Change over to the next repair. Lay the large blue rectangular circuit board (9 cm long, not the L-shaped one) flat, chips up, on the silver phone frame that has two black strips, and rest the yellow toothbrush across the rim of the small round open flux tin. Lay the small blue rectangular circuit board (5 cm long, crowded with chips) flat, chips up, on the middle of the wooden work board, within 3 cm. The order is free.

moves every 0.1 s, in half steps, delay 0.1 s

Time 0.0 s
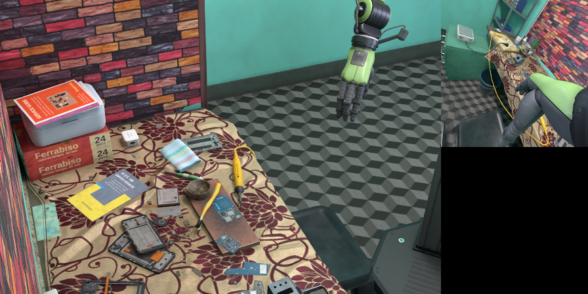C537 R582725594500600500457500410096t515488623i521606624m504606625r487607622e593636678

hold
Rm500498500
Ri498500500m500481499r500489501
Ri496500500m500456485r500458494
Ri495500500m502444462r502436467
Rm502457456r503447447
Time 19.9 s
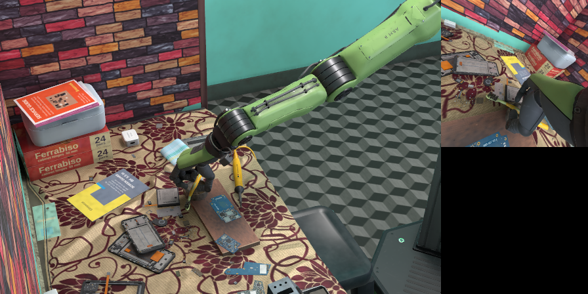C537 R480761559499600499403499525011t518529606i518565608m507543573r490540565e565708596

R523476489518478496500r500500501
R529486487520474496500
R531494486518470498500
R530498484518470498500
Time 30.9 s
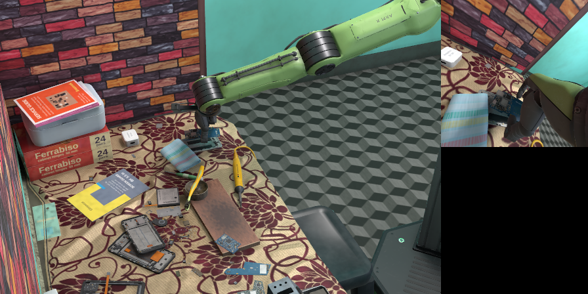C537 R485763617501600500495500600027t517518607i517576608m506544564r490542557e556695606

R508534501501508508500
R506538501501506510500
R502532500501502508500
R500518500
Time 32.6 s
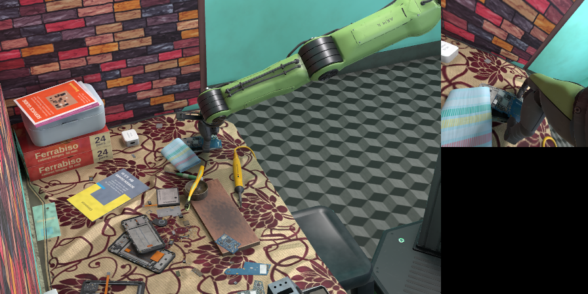C537 R486771617495600500498500600032t516515608i516579609m506544566r490541559e558699605

R500470500499500492500
R499444494500498486500m500499501r500500501
R503422488500494482500m500499504r500499504
R505430471502486482500m500500506r500499505
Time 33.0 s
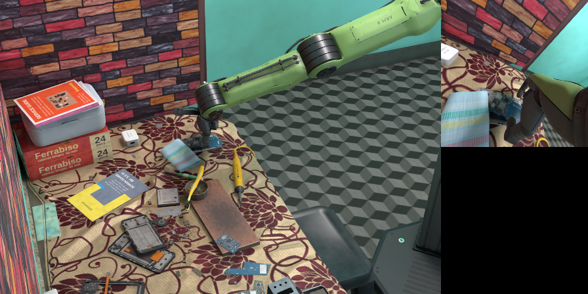C537 R486763616501600500497500600032t516515608i516579609m506544567r490541560e556695606

R509458453502474484500m500500506r500499505
R513488436503464488500r500500503
R512498430501462492500m500500502
R512500428500462496500
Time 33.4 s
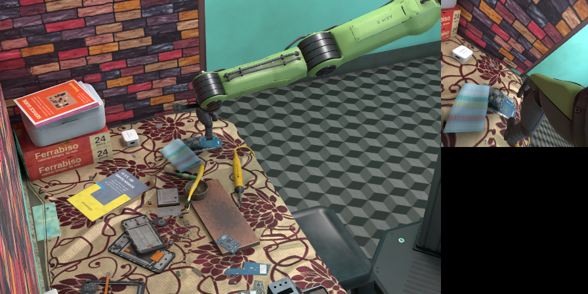C537 R488755606511599503478499597032t516515608i516579609m506543573r490540565e558699606

R512500428500460498500
R512500428498460502500
R512502428496462504500
R510500430495462507500
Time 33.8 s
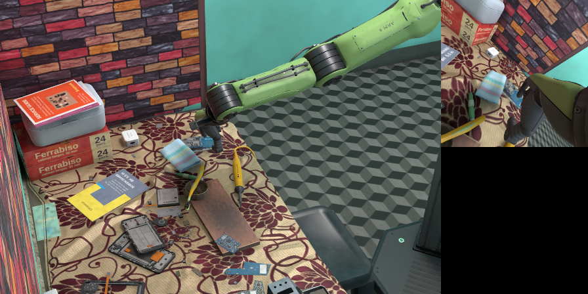C537 R490755591510599506451500587032t516515608i516579609m506543574r490540566e562706606

R510500430495462507500
R510500430493462509500
R510500430493462509500
R510502430493462507500
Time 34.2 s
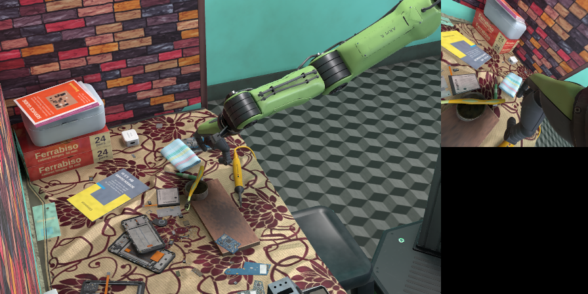C537 R493756577503600504429500571032t516515608i516579609m506543574r490540566e566712607

R510500430493462505500
R510500428492462503500
R510500426494462503500
R510500426494462503500
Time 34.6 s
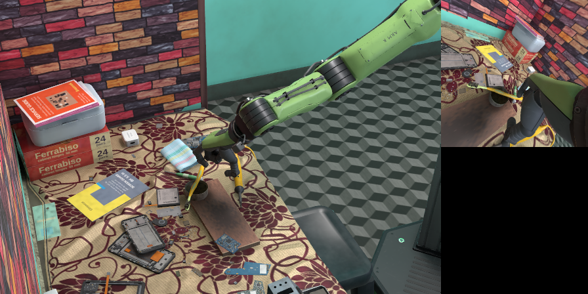C537 R494755563500600499413500549032t516515608i516579609m506543574r490540566e568715605

R510500426496460502500
R510500426498460500500
R511500426500462500500
R511500426500462500500
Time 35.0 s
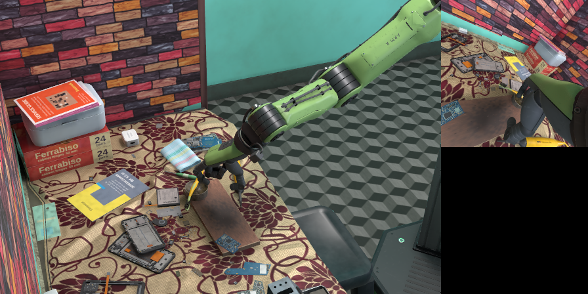C537 R497756548500600497403500522032t516515608i516579609m506543574r490540566e571716599

R510500428502460500500
R510500428504460500500
R510500428504462502500
R512508428504462502500
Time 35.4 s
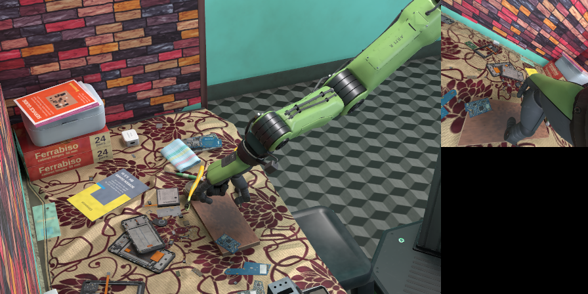C537 R499756533500600499400500494032t516515608i516579609m506543574r490540566e573715590

R510518432504464502500
R508532449502474500500
R503542473500486500500
R501540492498496500500
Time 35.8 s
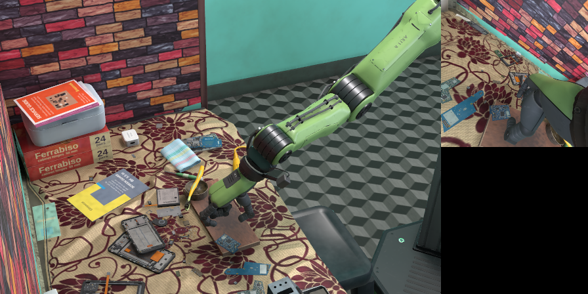C537 R501759522500600502404500474032t516515608i516579609m506543574r490540566e574714583

R500522500498500500500
hold
R500500500
hold
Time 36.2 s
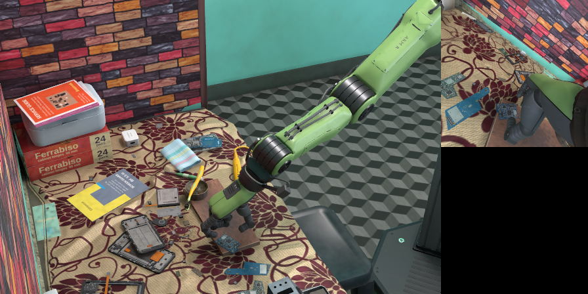C537 R501765521500600501404500472032t516515608i516579609m506543574r490540566e575714582

R500500500
R500500500
R506508499t499497503i499502503
R514520498498500500500
R516528498
R510526499498500500500
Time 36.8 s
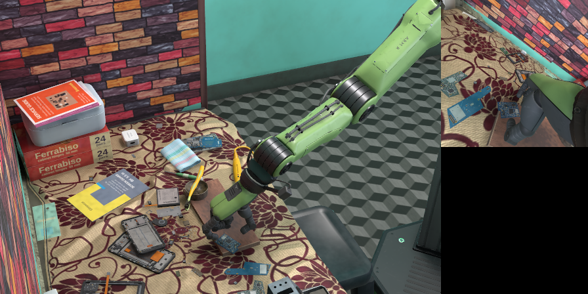C537 R502767521500600500404500472035t515512610i515581611m506543574r490540566e576716583

R506518503
R511510511502500500500
R516502518504500500500
R519500522504500502500
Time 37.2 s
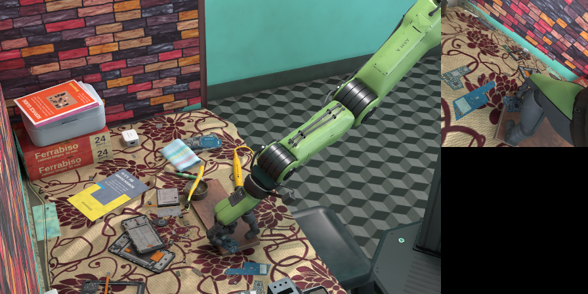C537 R504770522500600500404500471036t515512611i515581611m506543574r490540566e578719585

R512496515
R496488500502500500500
R485484492
R485486492
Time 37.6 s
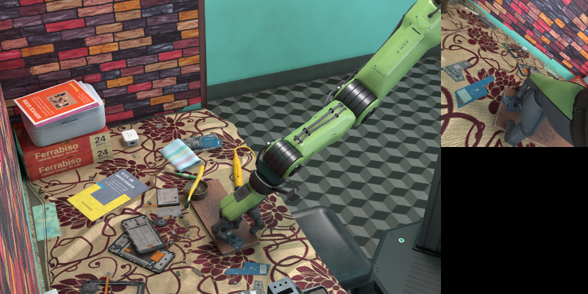C537 R505769524499600502404500471036t515512611i515581612m506543574r490540566e577719586

R490492497
hold
hold
hold
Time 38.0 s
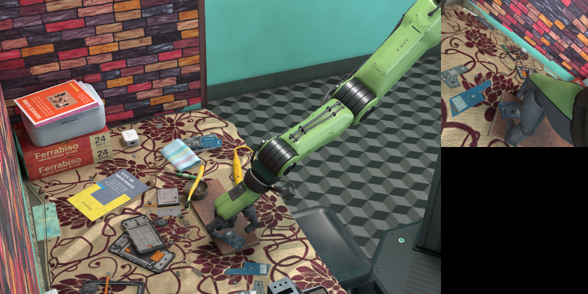C537 R503767524500600502404500472036t515512611i515581612m506543574r490540566e577717585

R498508500498504500500t501504496i501497496
R496516502494508499500t500504500i500497500
R496522502t501503497i501498497
R500522500498502498500t500502500i500498499
